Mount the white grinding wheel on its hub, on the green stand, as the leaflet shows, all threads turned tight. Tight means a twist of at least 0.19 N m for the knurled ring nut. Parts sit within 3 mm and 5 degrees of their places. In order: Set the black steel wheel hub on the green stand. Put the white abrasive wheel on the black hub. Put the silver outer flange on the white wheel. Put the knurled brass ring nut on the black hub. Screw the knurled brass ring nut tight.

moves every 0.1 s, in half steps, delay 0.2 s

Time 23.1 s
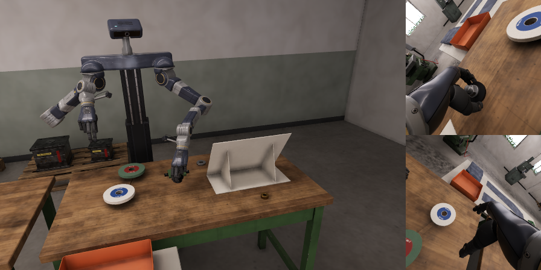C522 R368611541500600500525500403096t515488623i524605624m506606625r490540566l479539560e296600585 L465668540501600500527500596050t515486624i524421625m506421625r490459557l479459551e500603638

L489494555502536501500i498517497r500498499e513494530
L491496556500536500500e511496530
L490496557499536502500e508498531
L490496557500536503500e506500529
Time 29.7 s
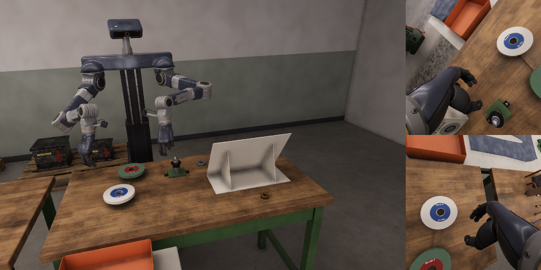C522 R371640528522590537455543422044t515517624i524576625m506576625r490540566l479539560e314607578 L448637548497593537492463592043t515482624i524424625m506423625r490460566l479461560e498577615

R501522493507516495500 L484504478509464502500
R501522493507516495500 L483506480509464502500
R499520492508518494500 L482508481509464502500
R499518492508518494500 L480510483509466505500e468504472
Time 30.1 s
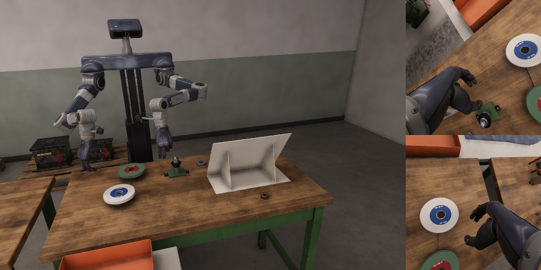C522 R371645526530587538447549431044t515517624i524576625m506576625r490540566l479539560e316608578 L444638543485590542468456584043t515482624i524424625m506423625r490460566l479461560e492578608

R500520494505516494500 L480514483509466505500e469504475
R500520494505516494500 L480516483509464505500e467508477
R501520493507516492500 L479516484508464507500e469510478
R501520493507516492500 L481518486508464507500
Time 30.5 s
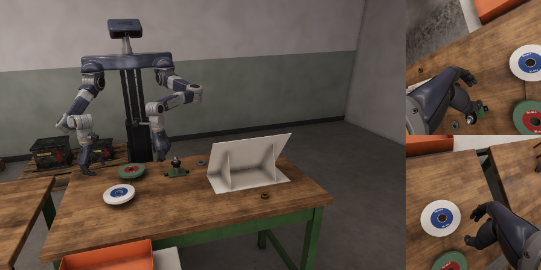C522 R372649523539584539441555441044t515517624i524576625m506576625r490540566l479539560e318610578 L439641539470586542449448569043t515482624i524424625m506423625r490460566l479461560e485579603

R501520493505518494500 L479520487508464507500
R501520493505518494500 L478520489505464507500
R500520494504518493500 L478522489505464507500
R500520494504516493500 L478524489506464508500
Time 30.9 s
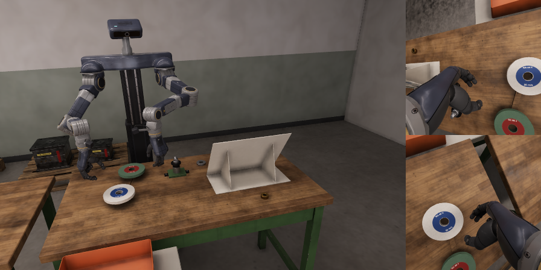C522 R372654521548579537437561452044t515517624i524576625m506576625r490540566l479539560e320611579 L434645535455581536435442550043t515482624i524424625m506423625r490460566l479461560e479583599

R501522493505516491500 L475526489505464510500
R501520493505518491500e504498498 L475528489502464510500
R501520493504518493500 L475528492502464510500
R500520494504516493500 L475530492502464510500
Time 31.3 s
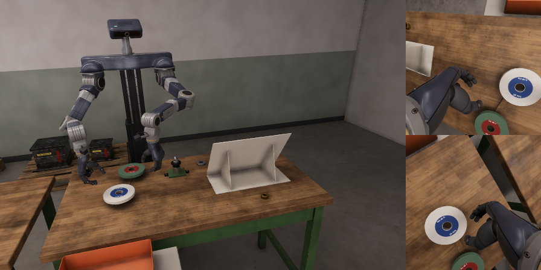C522 R373658519557575534436566461044t515517624i524576625m506576625r490540566l479539560e320613580 L429650532442577526429436531043t515482624i524424625m506423625r490460566l479461560e475586598

R501520496505516491500 L474532493502464510500e480518496
R501520496502518491500 L474532493502464510500e483516498
R502520494502518491500 L471532493499466510500
R500520494504516493500 L471532493499466510500
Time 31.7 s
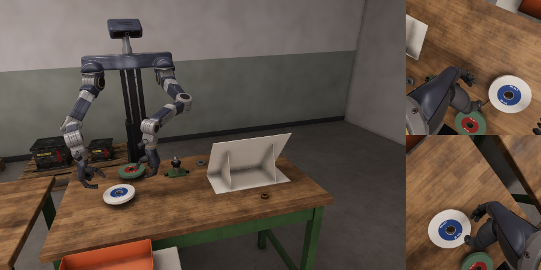C522 R373663517566570527436572473044t515517624i524576625m506576625r490540566l479539560e321614581 L422658529430571508429430507043t515482624i524424625m506423625r490460566l479461560e471591598

R501514496502512494500 L473532495499464510500
R501510498501510496500 L476532495499464510500
R501508498501508496500 L477526496498472509500
R500508500501508496500 L483516498498480506500
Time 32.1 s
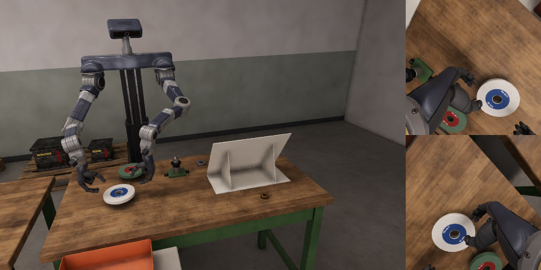C522 R374667515572566522437575481044t515517624i524576625m506576625r490540566l479539560e322615582 L415665526426566489435425489043t515482624i524424625m506423625r490460566l479461560e468597600

R500506500 L492508501
R499502502498502499500
L503498503500500500500
hold
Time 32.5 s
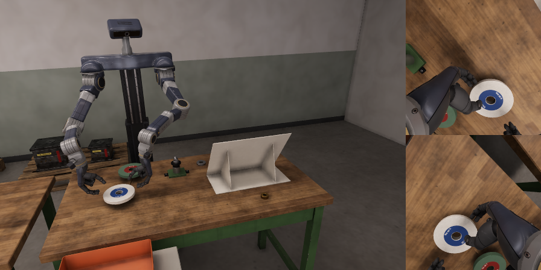C522 R374668515574564519438577484044t515517624i524576625m506576625r490540566l479539560e322616583 L413668525425564481438423484043t515482624i524424625m506423625r490460566l479461560e467599600

hold
L500498503
R502496504
L500498506
R500496506
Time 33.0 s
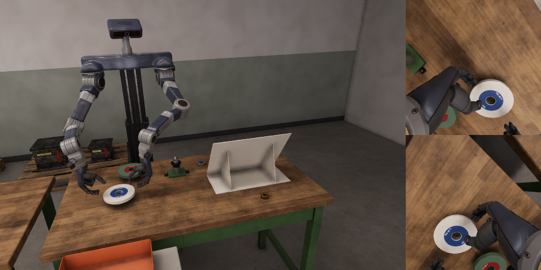C522 R374668515574564519438577484044t515517624i524576625m506576625r490540566l479539560e322616583 L413668525425564481438423484043t515482624i524424625m506423625r490460566l479461560e467599600

hold
hold
hold
R502522501 L502520501
R500542500 L502542501498500499500
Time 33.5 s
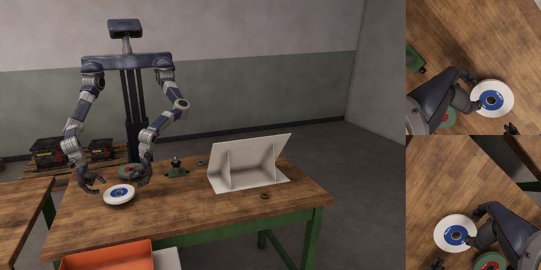C522 R374668515574564519438577484044t515517624i524576625m506576625r490540566l479539560e322616583 L413668525425564481438423484043t515482624i524424625m506423625r490460566l479461560e468599600

R502550501 L499550502
R506546502 L496546499
R515534508 L487532499
R522518508t500503500i500497500m500497500 L477518499t500497500i500503500m500503500e469496486
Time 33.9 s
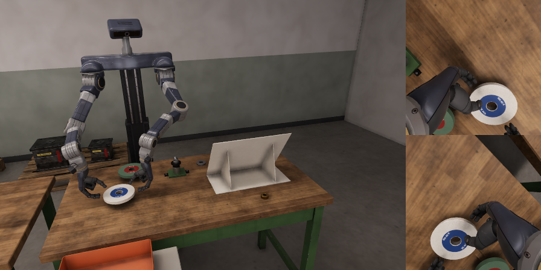C522 R374677515574564519438577484044t515517624i524576625m506576625r490540566l479539560e325617583 L413677525426564481438423484043t515482624i524424625m506423625r490460566l479461560e463603601

R528506511t500507500m500498500l500500499 L473506498t500494499r500500499
R526500510t500503500m500498500l501500500 L476500495t500498500r499500500
R517498507t500507499i500497499m500497499r500500499l500500499 L486498498500498500500t500494499i500503499m500502499r500500499
Rt500498500i500500501m500499500r500501500l501500500 Lt500501500i500499500m501500500r500500501
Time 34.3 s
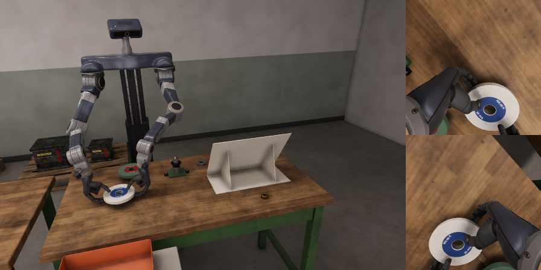C522 R379681516574564519438577484037t515521624i524573625m506574625r490540566l478539559e327618584 L408681524426564481438423484037t515479624i524427625m506426625r490460566l479461560e457602598

Ri500501500 L500496503i500499500
Rt500501501i500498501m500498501r500500501 Lt500498501i500503501m500503501
Rt500510501i500488500m500489501 Lt500490500i500511500m500512500
Rt500511500i500488500 Lt500489500i500512500m500512500
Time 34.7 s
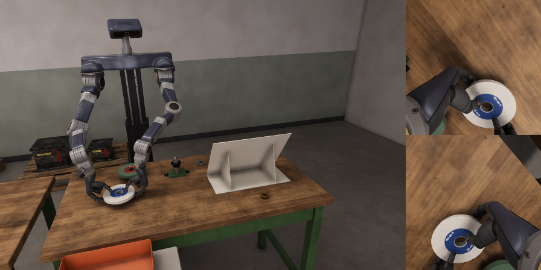C522 R380681516574564519438577484037t515521624i524573625m506573625r490541566l479539559e327618584 L407680523426564481438423484037t515478624i524427625m507426625r490460566l479461560e457602598

Rt500511500i500498500m500489500 Lt500494500i500504500m500506500
Rt501504498i499496498m500499498r500500499 Lt501495498i499503498m500501498r500500499l500500499
Rt502516493i498490496m500495495r500500497l500500498 Lt502482493i498509496m499506495r500500497l500500497
Rt503526488i498482494m500488492l500500497 Lt503471487i497516494m499512493
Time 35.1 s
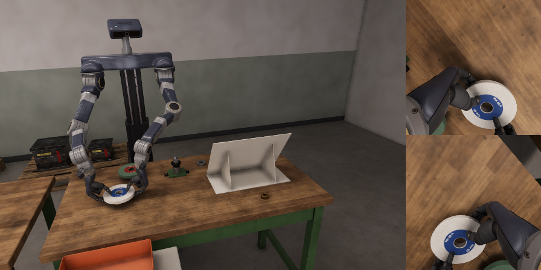C522 R380681516574564519438577484021t515530625i524568626m506565627r490540566l479539559e327619584 L407681523426564481438423483022t515471625i524433626m507435626r490460566l479461560e457602598

Rt503527488m499486493r500500497 Lt503474489i498515495m499513494r500500497l501500497
Ri498483495m499485494r500500497l501500497 Lt503474489i498517495m499516493r500500497l501499498
Rt503525490r500500497 Lt503475490l501499498
Rr500500497l501501498 Lr500500497l500500498
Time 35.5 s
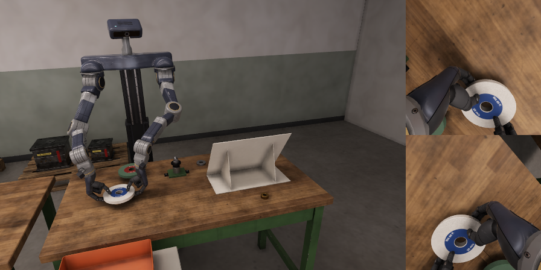C522 R380681516575564519438577484017t515534622i524565625m506565625r490540563l479539557e327619584 L407680523425564481438423484017t515466622i523434624m506434625r490460563l479461557e457602598

Rm500485493r500500497l500500498 Lr500500497l500500498
hold
Rr500501497l500500498 Lr500499497l500499498
hold
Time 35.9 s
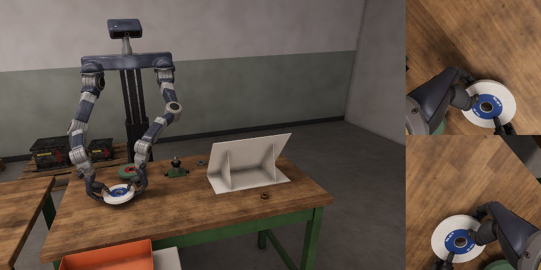C522 R380681516575563519439577484016t515533623i524565625m507564625r490540559l479539554e327619584 L407680523425563480439423484016t515467623i523435624m506435625r490460560l479460554e457602598

hold
Rr499501499l500501499 L502496507r500499499l500499499
hold
hold
Rr500502499l500501499 Lt503474489r500499499l500500499
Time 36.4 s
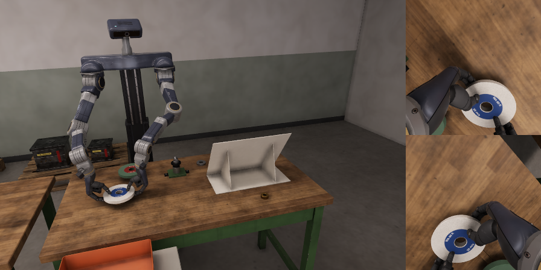C522 R380681516575563519439577484016t515533623i524565625m507564625r490541557l479540552e327619584 L407680523425563480439423484016t515467623i523435624m506435625r490459557l478458552e457603599

hold
R500486503 L502486504
R502466504 L503466505
R512448513499498504500e491492492 L514448515
R529440528499496504500e493494496 L531440535500498497500
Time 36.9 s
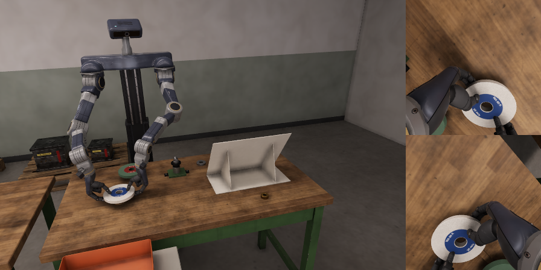C522 R380679516575563519439577484016t515533623i524565625m507564625r490543556l478541551e327618584 L407679523425563480439423484016t515467623i523435624m506435625r490458556l478458551e459602599

R545442542499494502500 L547442552500494497500
R559450554499492502500 L558452561501492498500
R563458558500492503500 L563460568501492498500e577498549
R565462557500492503500 L563462568501494498500e573496553
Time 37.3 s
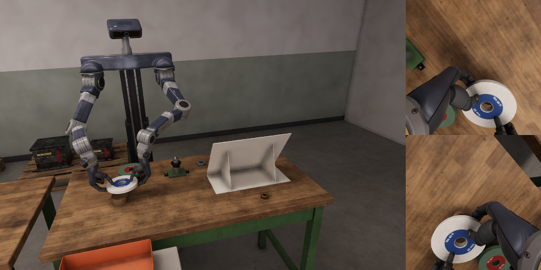C522 R386668521574564521439577482016t515533623i524565625m507564625r490543556l478541551e325619584 L412668529426564478439423483016t515467623i523435624m506435625r490458556l478458551e472601603

R565466557500490503500 L564466567503494497500e563498558
R563470558499490502500 L563470568503494497500e557502563
R565474559499492502500 L564472569501494498500e553500567
R566478561500492503500 L566476571501494498500e549500572
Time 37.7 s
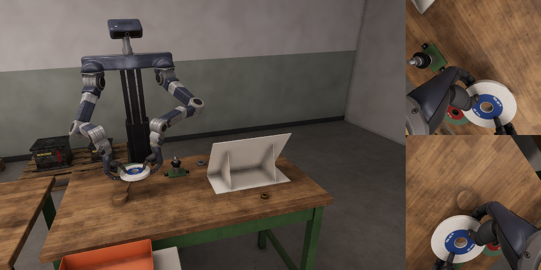C522 R402659535572564526440577478016t515533623i524565625m507564625r490543556l478541551e330621586 L428659545428564473440423478016t514467623i523435625m506435625r490458556l478458551e491602621

R568480562500492503500 L566480571503492497500e542500574
R566484561499492502500 L566486571503494497500e535500578
R566488561499492502500 L564488569501494498500e530498582
R566490561499492502500 L564490569501494498500e525494583
